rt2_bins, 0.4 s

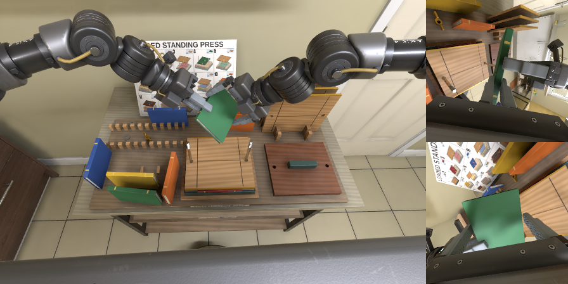R 526 -59 275, 32 63 -71, -32 -63 -71, 110. L 506 -3 298, -9 -72 -69, -32 -63 71, 14. Base. Camera 121 -3 721, 54 -3 -84, -6 -100 0

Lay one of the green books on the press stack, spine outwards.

0 129 129 126 128 129 128 37 129 128 128 129 128 128 177 128 128 128
